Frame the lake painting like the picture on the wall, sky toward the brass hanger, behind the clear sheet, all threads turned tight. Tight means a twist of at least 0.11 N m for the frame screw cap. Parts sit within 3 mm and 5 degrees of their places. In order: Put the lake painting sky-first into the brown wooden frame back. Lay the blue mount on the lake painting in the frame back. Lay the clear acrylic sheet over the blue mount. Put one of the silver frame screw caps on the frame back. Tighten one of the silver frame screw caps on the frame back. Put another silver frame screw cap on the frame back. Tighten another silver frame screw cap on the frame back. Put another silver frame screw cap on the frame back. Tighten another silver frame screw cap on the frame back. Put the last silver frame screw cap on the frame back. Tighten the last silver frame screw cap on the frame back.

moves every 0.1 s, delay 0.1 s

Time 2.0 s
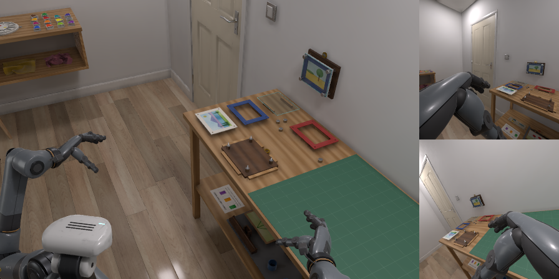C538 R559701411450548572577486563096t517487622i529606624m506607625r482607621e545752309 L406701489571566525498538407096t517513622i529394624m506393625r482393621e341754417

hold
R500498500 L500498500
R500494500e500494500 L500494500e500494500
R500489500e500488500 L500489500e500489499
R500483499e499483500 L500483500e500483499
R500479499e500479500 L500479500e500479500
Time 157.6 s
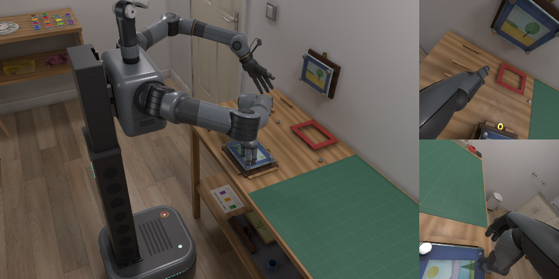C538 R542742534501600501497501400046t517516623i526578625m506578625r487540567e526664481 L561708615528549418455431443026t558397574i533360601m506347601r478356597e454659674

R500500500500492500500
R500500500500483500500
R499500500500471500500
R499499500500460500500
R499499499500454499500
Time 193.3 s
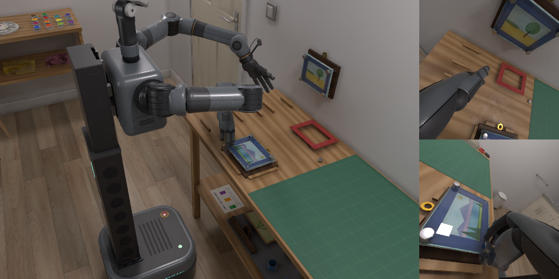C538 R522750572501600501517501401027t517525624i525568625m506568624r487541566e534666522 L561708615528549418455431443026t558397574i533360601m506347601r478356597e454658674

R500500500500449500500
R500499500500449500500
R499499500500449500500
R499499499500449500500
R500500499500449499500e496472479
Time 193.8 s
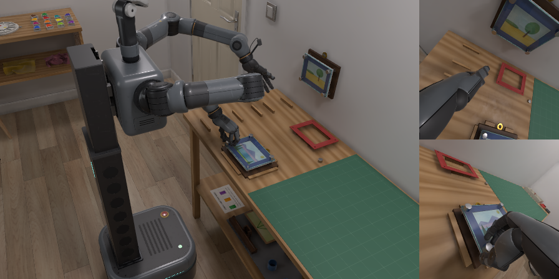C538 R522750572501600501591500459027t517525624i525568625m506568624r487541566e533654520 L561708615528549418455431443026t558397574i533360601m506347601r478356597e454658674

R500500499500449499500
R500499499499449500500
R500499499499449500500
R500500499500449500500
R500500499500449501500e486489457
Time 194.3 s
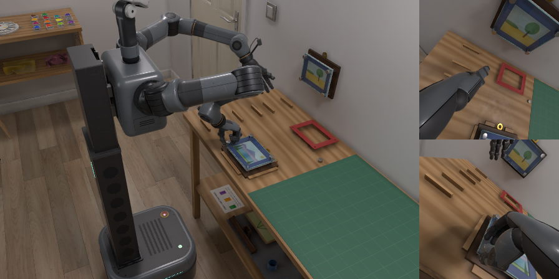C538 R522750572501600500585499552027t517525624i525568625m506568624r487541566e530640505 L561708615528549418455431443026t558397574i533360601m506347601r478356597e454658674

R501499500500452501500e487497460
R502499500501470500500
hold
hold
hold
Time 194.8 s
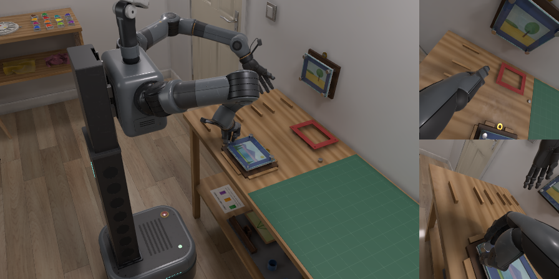C538 R522750571501600501544498590026t517525624i525568625m506568624r487541566e525637491 L561708614528549418455431443026t558397574i533360601m506347601r478356597e454659674

hold
R501500499500500500500
Rt500505500i500495500m500496500e500503496
R500501500
R499501500500501500500t500506500i500495500m500495500e500507495
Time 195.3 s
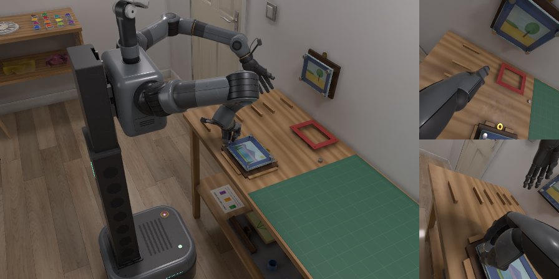C538 R522750571501600501545499589022t517528624i525566625m506567624r487541566e525637490 L561708615528549418455431443026t558397574i533360601m506347601r478356597e454659674

R500500500500502500500t500501500i500495500m500495500e500507494
R500500500500502500500i500495500m500495500e500506495
R500500500500503500500i500495500m500495500
R500500500500507500500i500500499m500495500
R500500500500511500500i500500499m500495500
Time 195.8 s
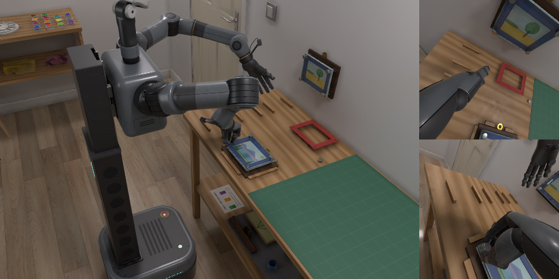C538 R522750571501600501549499587015t517528624i525560625m506559624r487541566e525640488 L561708615528549418455431443026t558397574i533360601m506347601r478356597e454659674

R500501500500517500500m500498500
R499501500500525500500t501509498i500495499m500499499
R499500500500535500500t501514496i499492498m500497497r500500497e511515519
R500500501500545500500t502518494i499490497m500494496e515517534
R500500501500551499500t502517495r500500497
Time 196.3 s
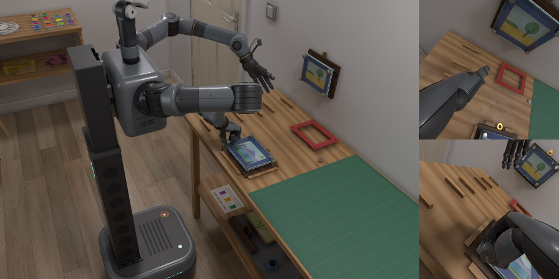C538 R522750571501600501584499555012t516531624i525560624m506558624r487541565e528646491 L561708614528549418455431443026t558397574i533360601m506347601r478356597e454659674

R500499501500553499500t503516495m500493497r500500497
R500499501500554500500r500500497e509527540
R500499501500554500500r500500497
R499499501500553500500
R499499500500553500500r500501497e501516527
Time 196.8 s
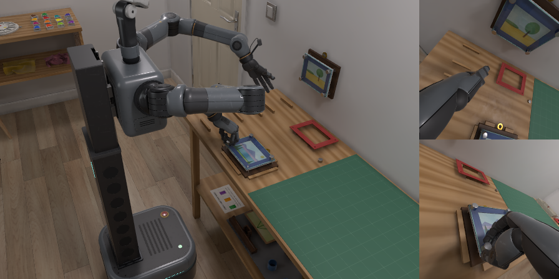C538 R522750572501600501591500460011t516531623i525560624m506557624r487541560e534660511 L561708615528549418455431443026t558397574i533360601m506347601r478356597e454659674

R500499500500553500500e499501528
R500499501500553500500e499499520
R501499500500553500500r500501498e499501512
R501500499500553500500e500504501
R501499500500553500500
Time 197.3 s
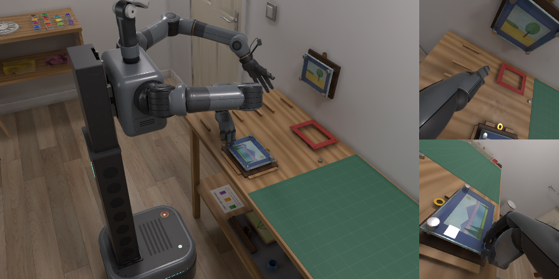C538 R522751572501600501516501401011t516531623i525560624m506557624r487542557e534664522 L561708615528549418455431443026t558397574i533360601m506347601r478356597e454659674

R501499499500553500500
R501499499501553500500
R501499499501553500500
R501500499501553500500
R500500499501553500500
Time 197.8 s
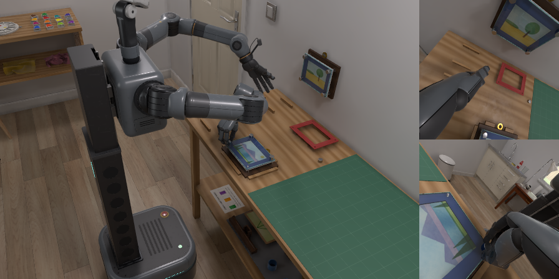C538 R522751572501600500426501433011t516531623i525560625m506557624r486543556e534671513 L561708615528549418455431443026t558397574i533360601m506347601r478356597e454659674

R500499499501553500500
R501499498501553500500
R500500498501553500500
R500500499500553500500
R500500499500553500500
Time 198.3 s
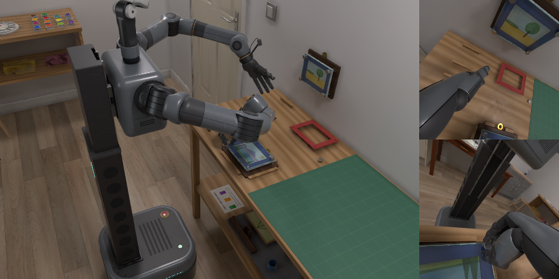C538 R523751571501600500404501526011t516532623i525560625m506557624r486543556e530674492 L561708615528549418455431443026t558397574i533360601m506347601r478356597e454659674

R499500499501553499500
R499500499501553499500
R499500499501552499500t504515496i499490497
R499499499502541499500
R499499499502521499500
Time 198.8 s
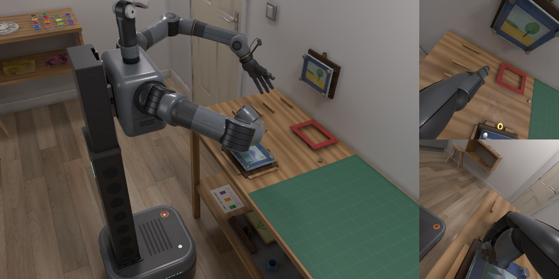C538 R523750571501600499467501594011t516532623i525560625m506557624r486543556e521668472 L561708615528549418455431443026t558397574i533360601m506347601r478356597e454659674

hold
hold
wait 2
R499499500
R498499500500500500500
hold
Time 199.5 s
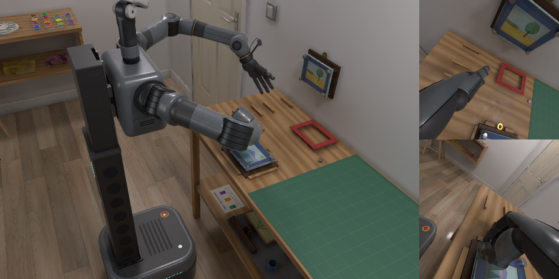C538 R523750571502600500477500597011t517532623i525561625m506557624r486543556e519665470 L561708615528549418455431443026t558397574i533360601m506347601r478356597e454659674

hold
hold
R499498499t502512496i499491497m500495497
R499498499500498500500t501505499i500497499m500498499
R499498499500492500500t500499500i500501500m500501500
R499498499500483500500t500499500i500501500m500501500
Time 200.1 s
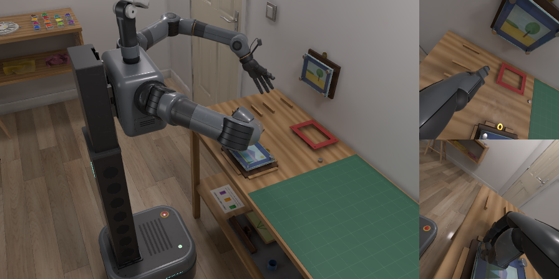C538 R522750571502600500475500597012t517531624i525561625m506558624r486543556e519665470 L561708615528549418455431443026t558397574i533360601m506347601r478356597e454659674

R500498499500468500500t500498500i500501500m500501500
R500499499500455500500t500498500i500501500m500502500
R500500500500449500500t500495500i500505499m500505499r500500501
R500500500500448500500i501506499m500508499r500499505
R500500500499448500500i500504500m500508500r500497506
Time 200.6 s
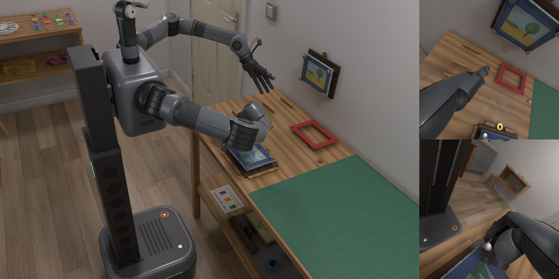C538 R522750571502600501417501556021t517527624i525565625m506563624r486542557e525672479 L561708615528549418455431443026t558397574i533360601m506347601r478356597e454659674

R500500500499448500500t500499500m500504500r500498507e516503545
R500500501499449499500r500499505
R500499501499449499500m500499500r500500504
R500500500499448499500
R500500500499448499500
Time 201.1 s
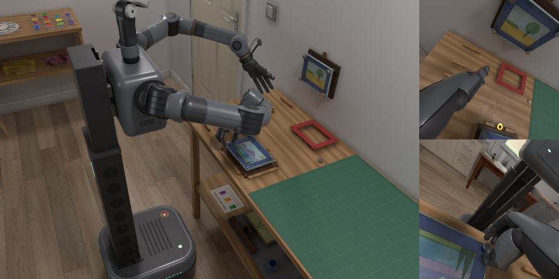C538 R522750571501600501407501463027t517525624i525568625m506568624r487540566e532675501 L561708615528549418455431443026t558397574i533360601m506347601r478356597e454659674

R500500500499448499500
R500500500500448499500
R500500500500448499500
R500500500500448499500e500483521
R500500501500448499500
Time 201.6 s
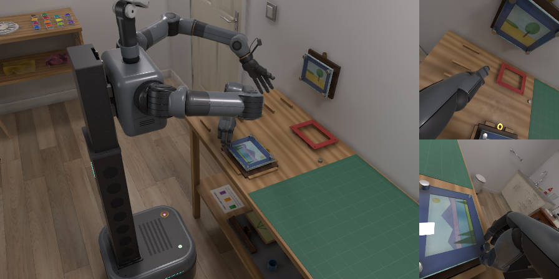C538 R522750571501600501478501402027t517525624i525568625m506568624r487540566e534670517 L561708615528549418455431443026t558397574i533360601m506347601r478356597e454659674

R500500500499448499500
R500500500499449499500
R500500500500449500500
R499499500500449500500
R499499499500449500500
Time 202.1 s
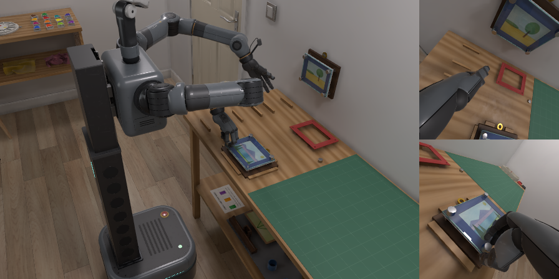C538 R522750572501600501569500427027t517525624i525568625m506568624r487540566e533660521 L561708615528549418455431443026t558397574i533360601m506347601r478356597e454659674

R500499499500448500500
R500499500500448500500e495473479
R500500500500449500500
R500500499500449500500
R500499499500449499500
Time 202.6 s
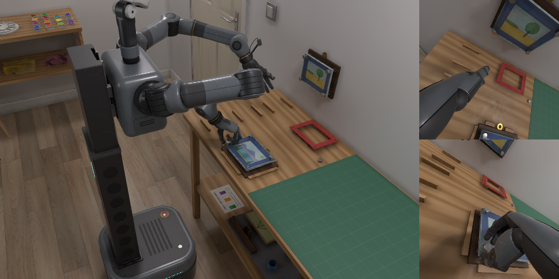C538 R522750571501600501599499516027t517525624i525568625m506568624r487540566e532646511 L561708615528549418455431443026t558397574i533360601m506347601r478356597e454659674

R500499499500449499500e487476466
R500500499499449500500e486483465
R500500499499452501500e487493465
R502500499501470501500
R503499500501490500500
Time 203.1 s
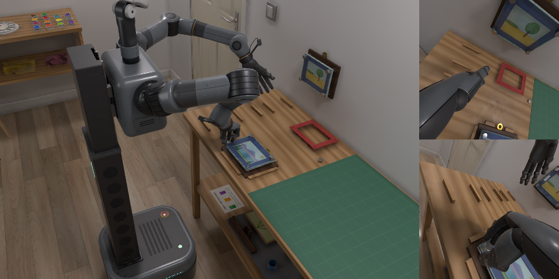C538 R521750571502600500548499588027t517525624i525568625m506568624r487540566e525637492 L561708615528549418455431443026t558397574i533360601m506347601r478356597e454659674

hold
hold
hold
hold
R501501500
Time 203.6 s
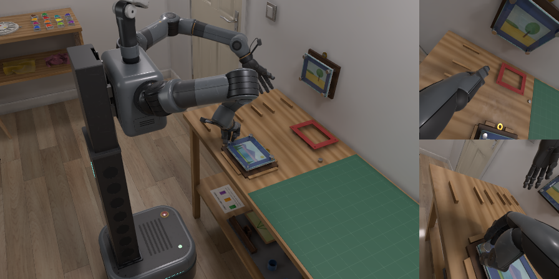C538 R522749571502600501544499590027t517525624i525568625m506568624r487540566e524636491 L561708615528549418455431443026t558397574i533360601m506347601r478356597e454659674

hold
hold
hold
hold
Rt500503500i500495499m500498500e500504495
R500501500500501500500t500505500i499493499m500496500
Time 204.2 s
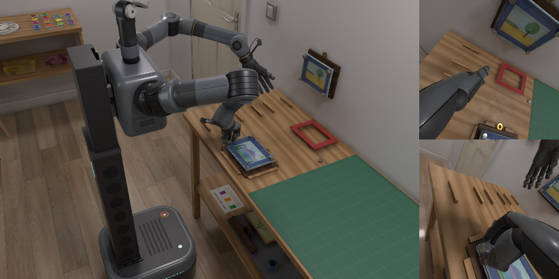C538 R522750571501600501545499589027t517525624i525568625m506568624r487540566e525636491 L561708615528549418455431443026t558397574i533360601m506347601r478356597e454659674

Rt500505500e500507494
R500501500500501500500t500505500i500496500m500496500
R500500500500503500500t500504500m500496500e500507493
R500500500500505500500t500499500i500501500m500496500e501508491
R500500499501508500500m500496501e500514491
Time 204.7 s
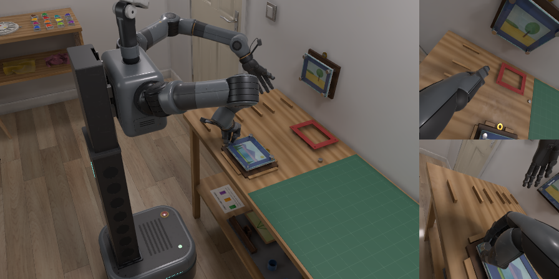C538 R522750571501600500547499588016t517530624i525562625m506563624r487540566e525640488 L561708615528549418455431443026t558397574i533360601m506347601r478356597e454659674

R500500500501513500500m500496501
R500500500500522500500m500495500
R499500500500530500500m500494499
R499500501500541500500t500502500m500498499e515515528
R499500501500550500500t501508498i500497499m500496498r500500499
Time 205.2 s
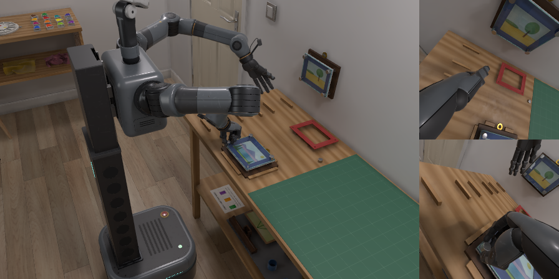C538 R522750571501600501574498568015t517529624i525563625m506557625r487540566e527647487 L561708615528549418455431443026t558397574i533360601m506347601r478356597e454659674

R499500501500554500500t501514496i500494498m500494496r500500497
R499500501500554500500t502517495i499493498m500492496
R499500502500554500500r500500497e507528543 L500500501
R500500501500555499500i499493498r500500497 L500500500
R500500501499555500500r500500497e501522531
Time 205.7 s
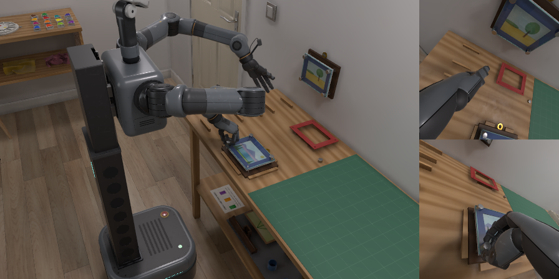C538 R522750571501600502597500477010t516532623i525562624m506555624r487540563e534660508 L561708615528549418455431443026t558397574i533360601m506347601r478356597e454659674

R500500500499555501500r500500497e500503531
R501500500500555500500r500500497e499492528
R501500500500555499500e499498516
R501500500500555500500
R502500500500554501500t503514496m500495498r500501498
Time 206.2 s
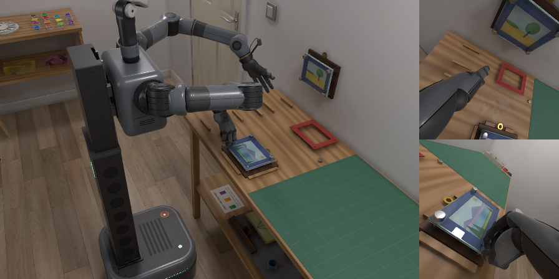C538 R522750571502600501531501405010t516532623i525562624m506555624r487540559e534664522 L561708615528549418455431443026t558397574i533360601m506347601r478356597e454659674

R502500499500554500500
R501500498500555500500
R501500498501555500500r500502499
R501500498501555500500
R501500498500555500500
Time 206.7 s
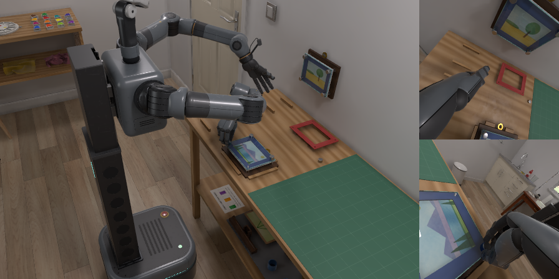C538 R522750572501600501436501423010t516531623i525561624m506555624r487541557e534673513 L561708615528549418455431443026t558397574i533360601m506347601r478356597e454659674

R501500497500555500500
R501500497501556500500
R501500497501555500500
R501500497501555500500
R501500497501551500500
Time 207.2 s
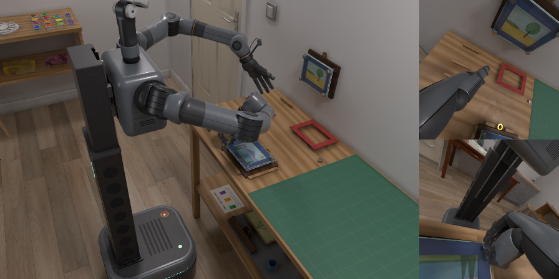C538 R522750571502600500401502515010t516532623i525562624m506555624r486543556e530676491 L561708615528549418455431443026t558397574i533360601m506347601r478356597e454659674

R500500497500533501500
hold
R499501498500502500500t505513496i499492498
hold
R499500498t504510497i499494498m500495497
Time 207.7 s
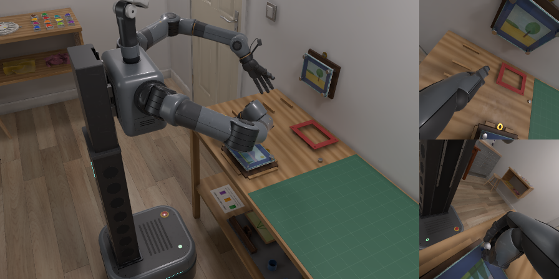C538 R523750571501600500420501560010t516532623i525562624m506556625r486543556e525674480 L561708615528549418455431443026t558397574i533360601m506347601r478356597e454659674

R499499498t501504499i500498499m500498499
R499499498500498500500t499500500i500501500m500501500
R499499498500492500500t499499500i500502500m500502500
R499499498500484500500t500498500i500502500m500502500
R499500499500472500500t500498500i500502500m500502500
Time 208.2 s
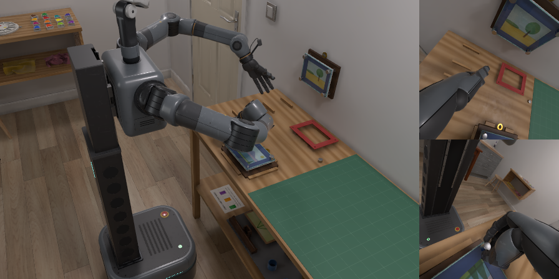C538 R523750571501600500417501556014t515531623i525564625m506558625r486543556e525674481 L561708615528549418455431443026t558397574i533360601m506347601r478356597e454659674

R500500499500461499500t501495500i500505500m500506500r500499502
R500500500500457499500m500510499r500499505
R501500501500456500500t501497500i500502500m500510499r500497506 L500500501
R500500502499457500500t501499500m500505499r500498507
R500499502499459500500m500501500r500499505
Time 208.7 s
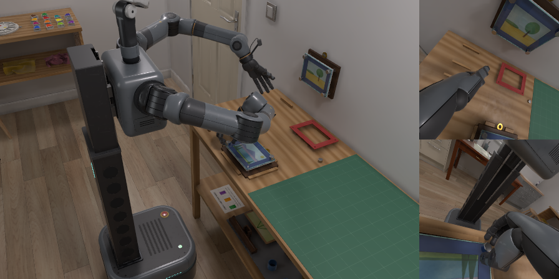C538 R522750571501600501400501491026t516526623i525569624m506568624r487541561e531677496 L561708615528549418455431443026t558397574i533360601m506347601r478356597e454659674

R500500501498469503500m500498500r500500504 L499499500
R501500501497481506500
R501500501497491504500
R500500500
L500500499
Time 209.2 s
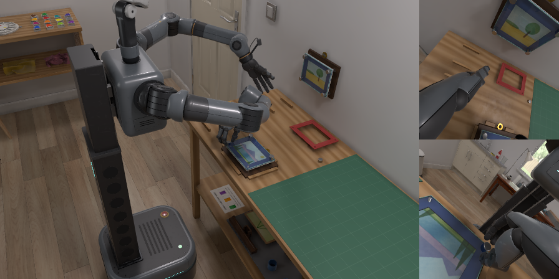C538 R522750571495600497417494445026t517526623i525568624m506568624r487540566e533677510 L561708615528549418455431443026t558397574i533360601m506347601r478356597e454659674

hold
Rt500502500i500498500m500498500
R500500499t500505500i500496500m500496500
Ri500496500m500496500
R500501499t500504500i500495500m500496500
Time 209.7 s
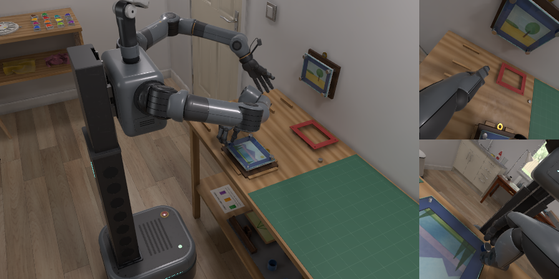C538 R522750571496600497417494445021t517528623i525565625m506565624r487540566e533677510 L561708615528549418455431443026t558397574i533360601m506347601r478356597e454659674

R500501500t500504500i500495500m500496500
R500500500500501500500t500499500i500495500m500496500
Ri500497500m500496500
Rt500501500i500499500m500501500
R500500500500501500500t502514497i499494498m500495498r500500499
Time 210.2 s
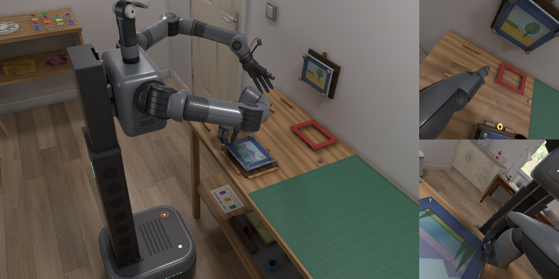C538 R522750571496600497416494446015t516529624i525561625m506561625r487540566e533677509 L561708615528549418455431443026t558397574i533360601m506347601r478356597e454659674

R501500500500507500500t503526491i499488495m500490495r500500497
R500500500500514500500t504533486i499483493m500485493
R500500499500518500500t504531486r500500497
R499500500500519500500i499483493m500485492r500500497
R499500500500519500500r500500497
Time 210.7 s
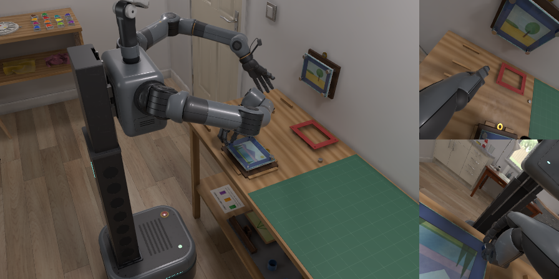C538 R523750571495600497407494465010t515534623i525560624m506560624r487540563e532678506 L561708615528549418455431443026t558397574i533360601m506347601r478356597e454659674

R499500500500518500500r500500497
R499500500500518500500e497498483
R499500500500517500500m500485493r500501497
R500500500500511500500
Rt507531486
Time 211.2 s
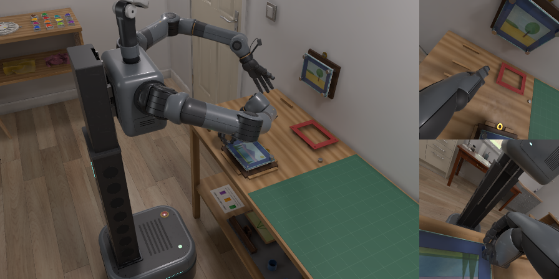C538 R523750571494600499400494497010t514534623i525559624m506560624r487541559e531678497 L561708615528549418455431443026t558397574i533360601m506347601r478356597e454659674

R500500501r500501499
L500500501
Rt506524491i499488496m500488495 L500500500
R499500500501500496500t502508498i500496499m500496499
R498500500501498493500t500499500i500501500m500501500r500499500
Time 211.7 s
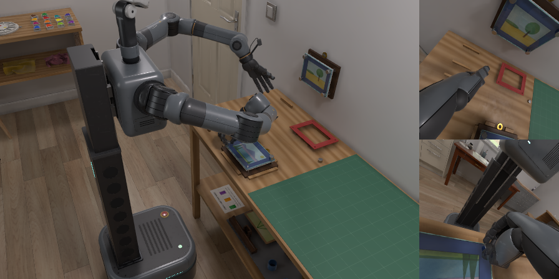C538 R523750571495600500400495498010t515533623i525560624m506561624r487542557e531678496 L561708615528549418455431443026t558397574i533360601m506347601r478356597e454659674

R499500500501492495500m500501500
R500500500500483498500t500499500i500502500m500502500
R500499500500468499500t500499500i500502500m500502500
R500499501500454500500t500495500i501506500m500506500r500500502
R500498501499448500500t501488500i501511500m500512500r500499505
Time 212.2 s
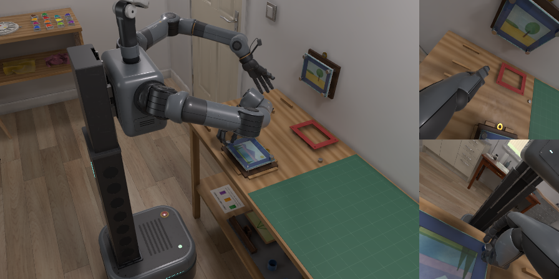C538 R522750571501600501408502462017t515530624i525562624m506563624r487541557e532676501 L561708615528549418455431443026t558397574i533360601m506347601r478356597e454659674

R499498501499448499500t502485500i501514500m500514500r500499506
R499498501500447499500t502490500m500509500r500499506
R499498500499447500500m500504500r500500504e501481526
R499498500499447500500r500500503e501469523
R500498500500451500500
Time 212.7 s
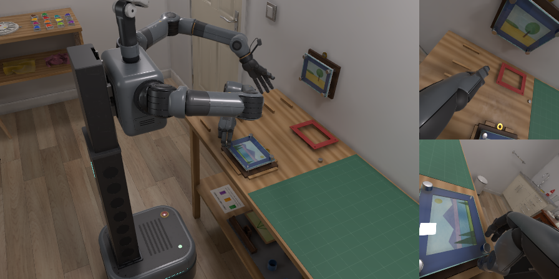C538 R522749571501600501481501402045t517516624i526577625m506577625r487540565e534670517 L561708615528549418455431443026t558397574i533360601m506347601r478356597e454658674

R500494500499467500500
R500490499499484499500
R503488499500490499500
R508487498500489500500
R516488497500487500500
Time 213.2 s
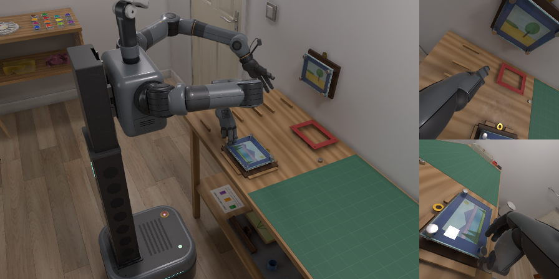C538 R523745571502600501528500404045t517516624i526577624m506577625r487540566e534660521 L561708615528549418455431443026t558397574i533360601m506347601r478356597e454659674

R523492496500485500500
R532495495500483500500
R537498493500482500500
R539499492500482500500
R539498493500482500500
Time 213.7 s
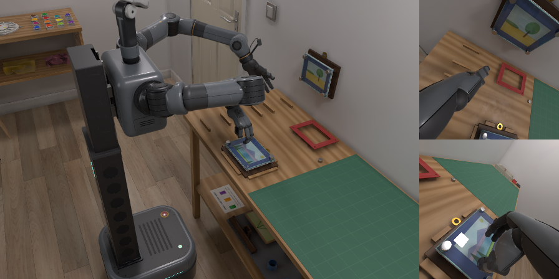C538 R539742568501600501556500417045t517516624i526577624m506577625r487540566e533653514 L561708615528549418455431443026t558397574i533360601m506347601r478356597e454659674

R539498493500481500500
R539498493500481499500
R539498493500482499500
R539499492500482500500
R539499492500482500500
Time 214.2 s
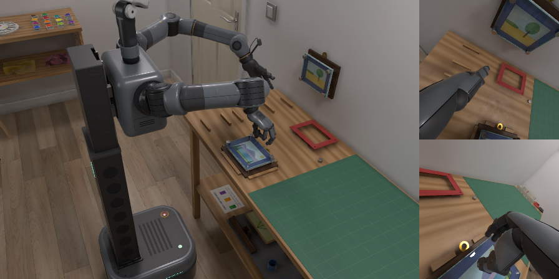C538 R560740564501600501581500441045t517516624i526577625m506577625r487540566e532649503 L561708615528549418455431443026t558397574i533360601m506347601r478356597e454659674

R539498493500482500500
R539498493500482499500
R539499493501481499500
R538499493501481500500
R539499492500482500500
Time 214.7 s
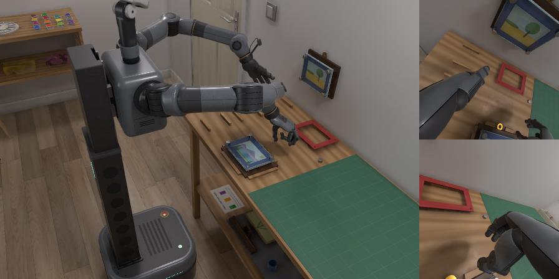C538 R582740560501600501596499473045t517516624i526577624m506577625r487540566e530648494 L561708615528549418455431443026t558397574i533360601m506347601r478356597e454659674

R539499493500482500500
R538499494501482500500
R538499493501482500500
R539500493501482500500
R539507493501483499500
